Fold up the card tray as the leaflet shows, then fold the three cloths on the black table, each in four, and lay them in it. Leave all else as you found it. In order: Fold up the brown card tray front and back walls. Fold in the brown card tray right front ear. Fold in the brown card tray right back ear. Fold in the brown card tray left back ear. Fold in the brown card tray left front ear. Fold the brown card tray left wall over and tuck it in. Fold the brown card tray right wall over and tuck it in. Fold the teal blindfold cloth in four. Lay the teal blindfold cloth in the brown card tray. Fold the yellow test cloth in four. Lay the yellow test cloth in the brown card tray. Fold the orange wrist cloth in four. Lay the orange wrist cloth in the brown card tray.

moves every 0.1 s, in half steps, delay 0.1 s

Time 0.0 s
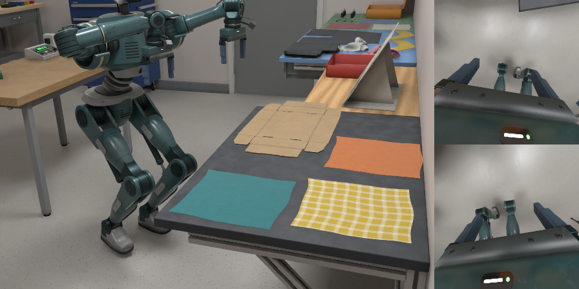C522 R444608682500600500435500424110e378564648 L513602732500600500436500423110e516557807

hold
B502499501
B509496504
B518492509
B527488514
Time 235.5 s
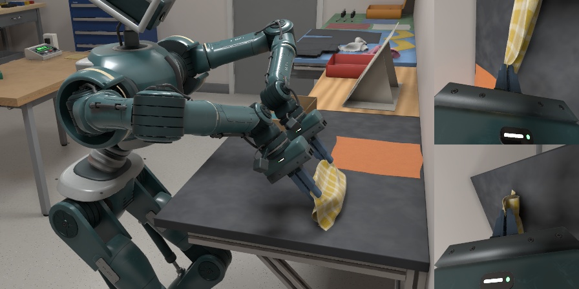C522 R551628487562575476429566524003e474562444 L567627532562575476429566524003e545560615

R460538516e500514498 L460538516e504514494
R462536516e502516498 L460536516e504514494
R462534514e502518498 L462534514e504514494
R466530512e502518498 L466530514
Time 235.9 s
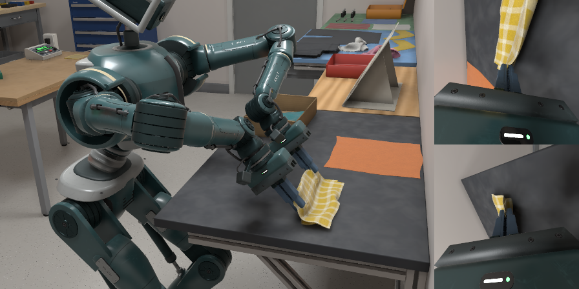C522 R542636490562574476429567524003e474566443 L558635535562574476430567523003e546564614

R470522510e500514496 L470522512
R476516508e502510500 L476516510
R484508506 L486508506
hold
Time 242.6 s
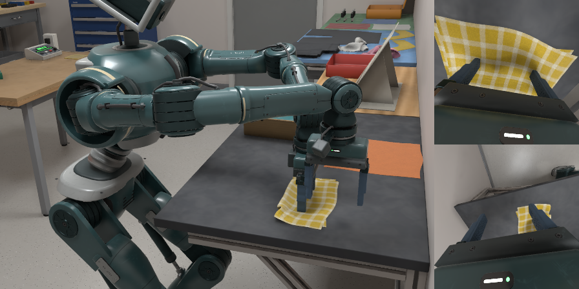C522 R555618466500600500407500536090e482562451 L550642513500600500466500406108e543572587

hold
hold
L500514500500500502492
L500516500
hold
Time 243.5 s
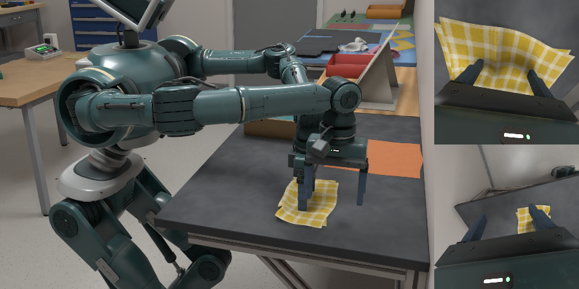C522 R555618466500600500407500536090e482562451 L551642513501600500466500406095e543572586

hold
L500516502500500502493
hold
hold
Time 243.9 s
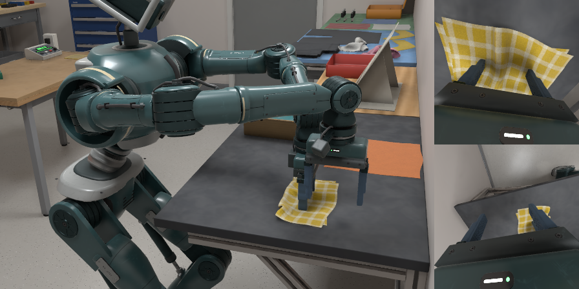C522 R555618466500600500407500536090e482562451 L551642513501600500466500406088e543572587

hold
L500516502500500502494
hold
hold
hold
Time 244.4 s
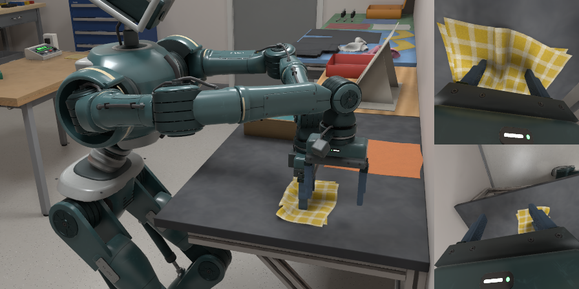C522 R555618466500600500407500536090e482562451 L551642513500600500466500406083e543572587

L498516502500500500492
hold
hold
hold
L500516502500500502494
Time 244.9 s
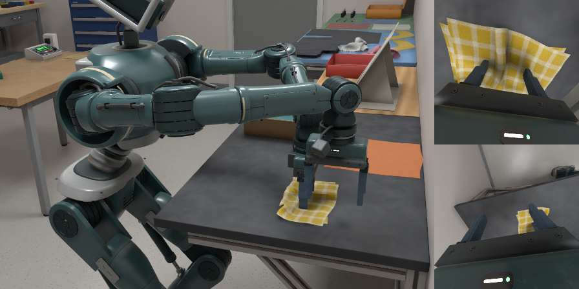C522 R555618466500600500407500536090e482562451 L551642513501600500466500406076e543572587

hold
hold
hold
L500516502500500502492
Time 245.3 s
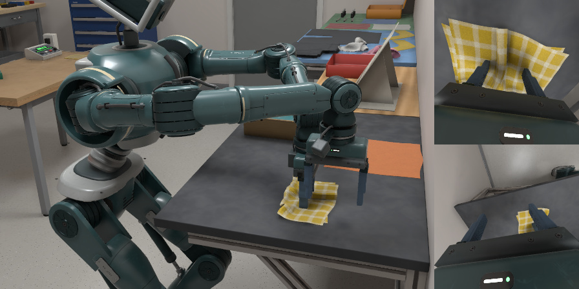C522 R555618466500600500407500536090e482562451 L551642513501600500466500406070e543572587

hold
L498516500
Le498498496
Re500496502 L498516500500500502494
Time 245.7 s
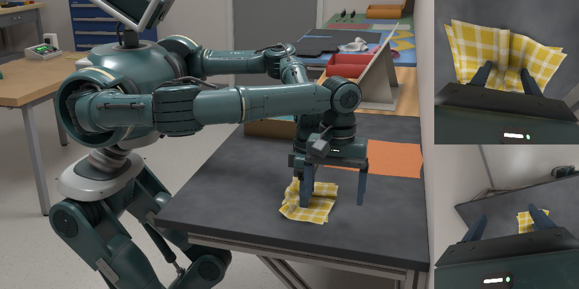C522 R555618466500600500407500536090e482562451 L551642513500600500466500406063e543572587

hold
hold
hold
hold
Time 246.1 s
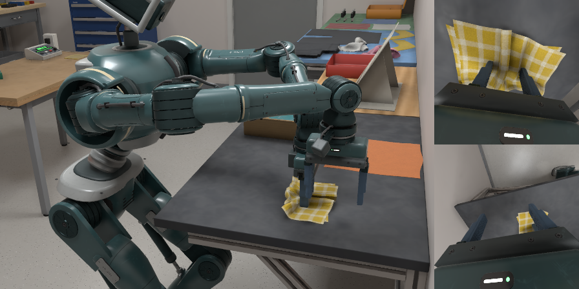C522 R555618466500600500407501536090e482562451 L551642513500600500466500406058e542571586

hold
L500516502500500500490
L500516502500500500490
hold
hold
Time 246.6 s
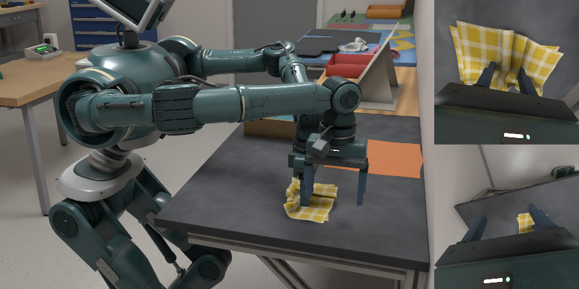C522 R555618466500600500407500536090e482562451 L551642513501600500466500406048e542571586

L498516502500500502492
L498514502
hold
hold
L500514502500500502490
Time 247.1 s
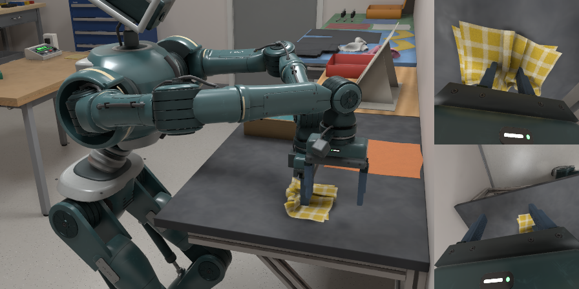C522 R555618466500600500407500536090e482562451 L551642513501600500466500406041e543571586

L500512502500500502490
L500512502500500502492
L498510502
hold
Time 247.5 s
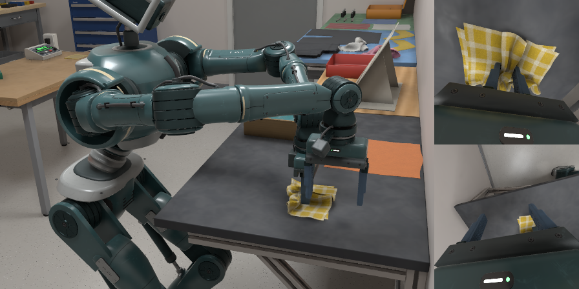C522 R555618466500600500407500536090e482562451 L551642513500600500466500406025e543571586

hold
L498510500500500500490
L498508500500500500490
hold
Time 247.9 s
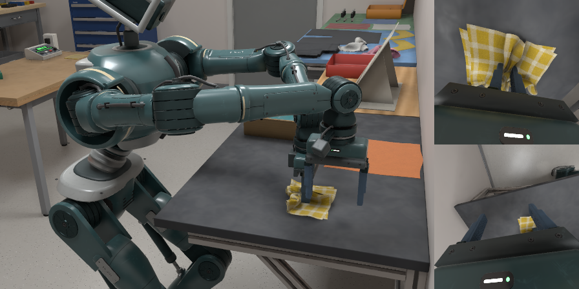C522 R555618466500600500407500536090e482562451 L551642513501600500466500406017e543571587

hold
L500508502502500502492
hold
L500506502
L500506502500500500500
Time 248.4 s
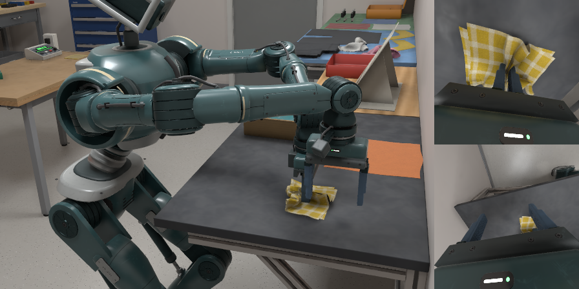C522 R555618466500600500407500536090e482562451 L550642513500600500466500406008e542571586

hold
hold
L500504504
hold
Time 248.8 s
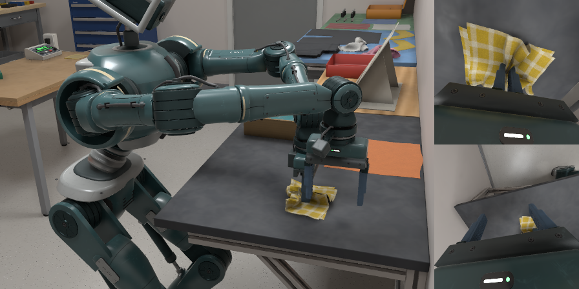C522 R555618466500600500407500536090e482562451 L550642513500600500466500406008e543571586

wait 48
L502502502
hold
L500504502500500500495
hold
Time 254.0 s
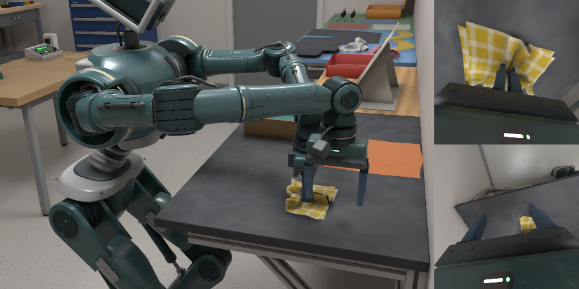C522 R556618466500600500407500536090e482562451 L550642513500600500466500406007e543571586

hold
hold
hold
L500494500
L500482500
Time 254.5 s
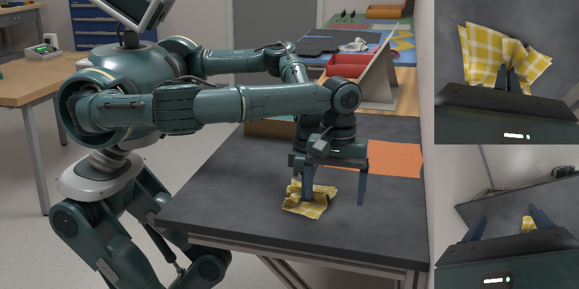C522 R555618466500600500407500536090e482562451 L550642513500600499466500406005e543571587

L500470500
L502462502
L502456500
L500450500
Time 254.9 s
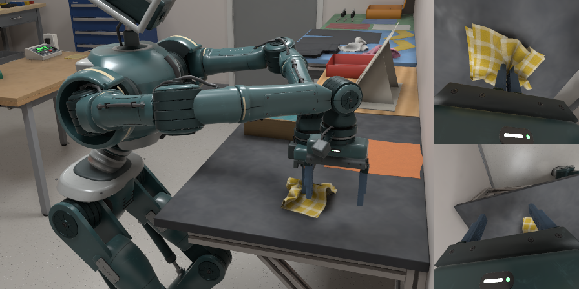C522 R556618466500600500407500536090e482562451 L551635513500600500466500406005e543568587

L500446502
L500444508
L500442514
L498440522502502500500
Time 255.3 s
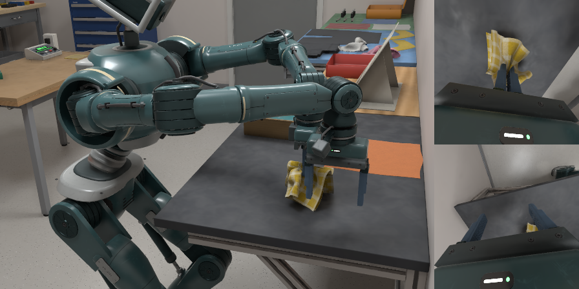C522 R556618466500600500407500536090e482562451 L550624514500600500466500406005e542563589

L494440534502504500500e498460532
L494438544500504500500
L493442556500504500500
L493450564500506502500
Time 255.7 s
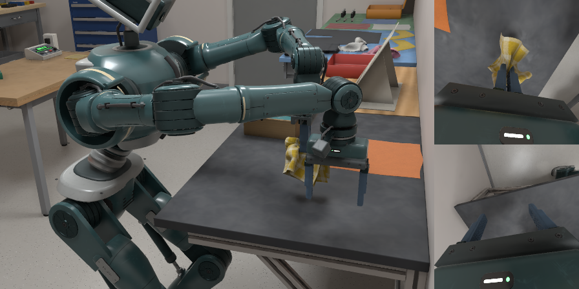C522 R556618466500600500407500536090e482562451 L549611522501600500464500407005e542556596

L493462572
L493474572502504500500
L494488546
L498496518
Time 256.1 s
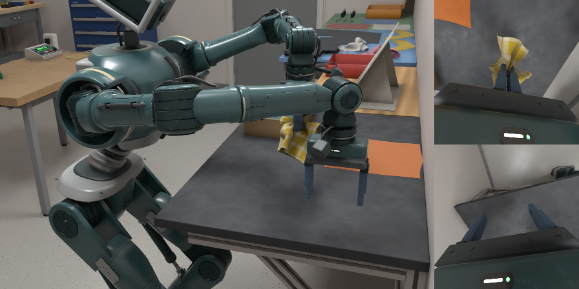C522 R556618466500600500407500536090e482562451 L548604537501600500461500408005e543552610

hold
hold
hold
hold
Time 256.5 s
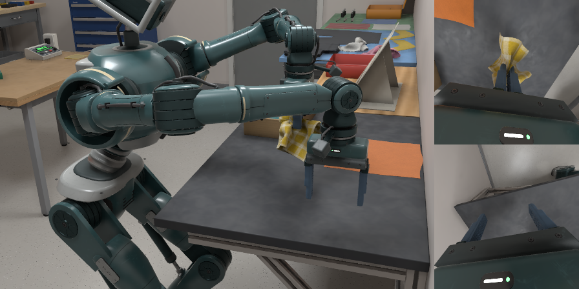C522 R556618466500600500407500536090e482562451 L548604537500600500461500408005e543552612

hold
hold
hold
hold
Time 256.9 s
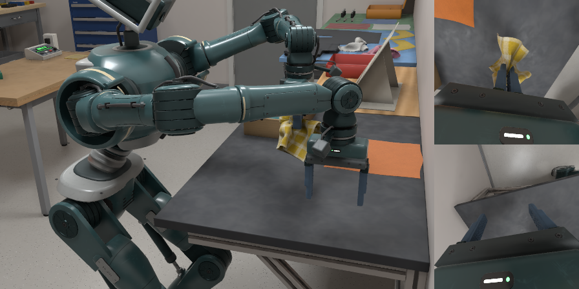C522 R556618466500600500407500536090e482562451 L548604537500600500461500408005e543552612

hold
hold
hold
hold
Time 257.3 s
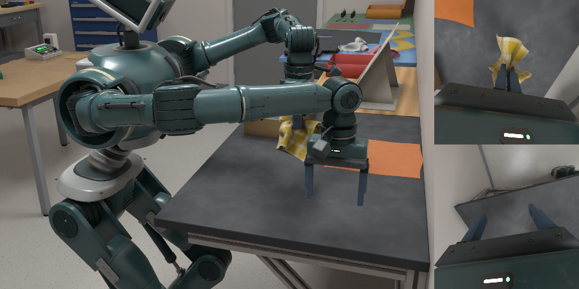C522 R556618466500600500407500536090e482562451 L548604537500600500461500408005e543552612

hold
hold
L490498538496502502500
L483498576492502504500e495504592
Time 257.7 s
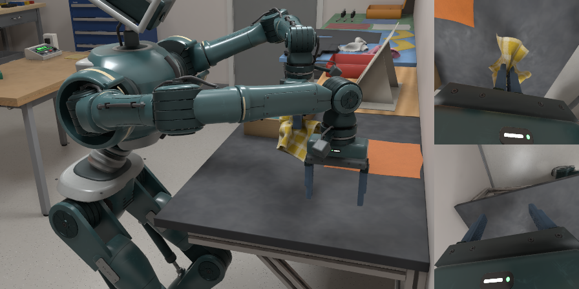C522 R556618466500600500407500536090e482562451 L547604538500600500460500408005e543552612

L479496596490502504500e487506612
L479496594492502504500
L479496592492502504500
L479498594492500504500
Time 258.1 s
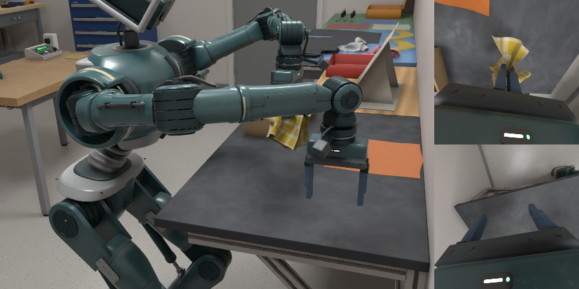C522 R556618466500600500407500536090e482562451 L543603557498600493459493409005e540554633

L479498596492500506500
L481498594492502506500
L489498592490502506500
L499500594486500508500
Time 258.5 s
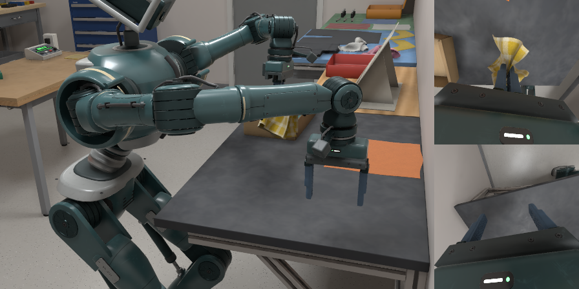C522 R556618466500600500407500536090e482562451 L539603577494599486459485410005e531560656

L505502596484500508500
L507502594484500508500
L507500594484500508500
L507500594484500508500
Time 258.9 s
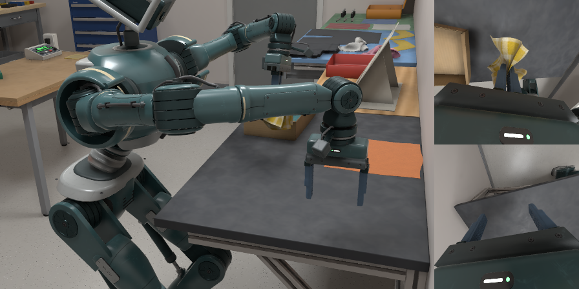C522 R556618466500600500407500536090e482562451 L540603598489596475460472413005e516570674

L505500596484500508500
L507502594484500508500
L511508592482500508500
L515518588480500510500e446528517
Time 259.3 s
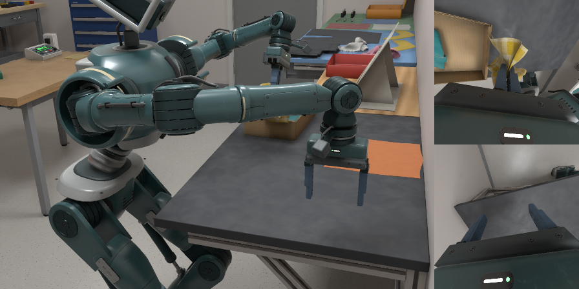C522 R556618466500600500407500536090e482562451 L541603618483591463462459417005e499578684

L517532570482500508500e464526508
L516542548486500506500e478514506
L512550526492500504500
L506554512496500502500
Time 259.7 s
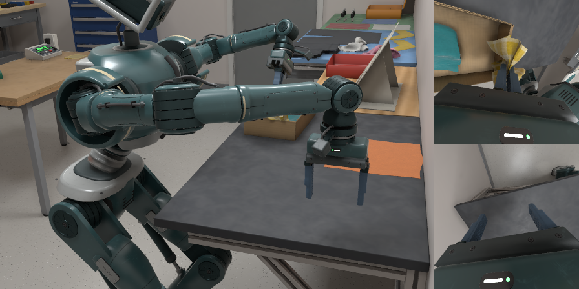C522 R556618466500600500407500536090e482562451 L544610631478585452465447423005e490582687

L502548504498500500500
L500544502
L502540504
L504538510
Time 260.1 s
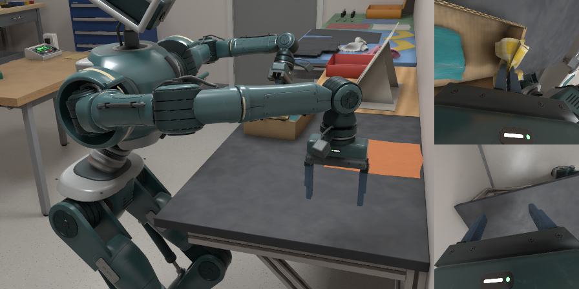C522 R556618466500600500407500536090e482562451 L545620632478584451465446424004e488583688

L506536516
L508538520
L512536524
L512534526
